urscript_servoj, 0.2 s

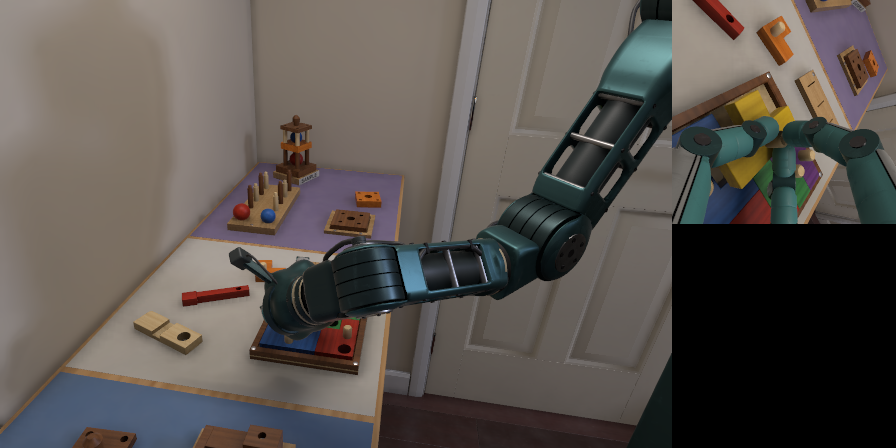R joints -87 27 73 -47 -78 161, 299 424 71, 76 -39 -52, -23 -91 35, 8, tips 0 -14 153, 7 4 150, -13 7 153. Torso joints 716. Base. Camera -198 695 477, 74 -49 -45, -54 -84 4
servoj([-1.5115, 0.4744, 1.2777, -0.8192, -1.3600, 2.8082])
rq_move(242)
set_thumb([0.000, -0.014, 0.153])
set_index([0.007, 0.004, 0.150])
set_middle([-0.013, 0.007, 0.153])
set_torso([0.716])
set_base([0.000, 0.000, 0.0000])

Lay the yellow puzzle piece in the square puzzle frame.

servoj([-1.5097, 0.4716, 1.2585, -0.8183, -1.3411, 2.8233])
rq_move(255)
set_thumb([0.000, -0.006, 0.149])
set_index([0.006, 0.003, 0.149])
set_middle([-0.005, 0.000, 0.148])
set_base([0.000, 0.000, 0.0001])
